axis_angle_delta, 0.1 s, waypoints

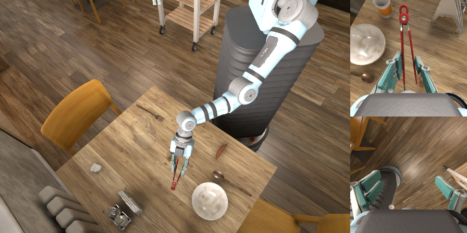R 522 -387 1066, 0 0 -100, 0 -100 0, 120. L 483 558 869, 21 50 -84, 92 -38 0, 30. Camera 462 833 1728, 2 -53 -85, -100 7 -6

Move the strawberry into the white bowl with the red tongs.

right position: -0.1 0.0 0.0
left position: -1.8 -4.6 5.7; rotation: 0.36 -0.92 0.17 0.1; gripper: 3.0
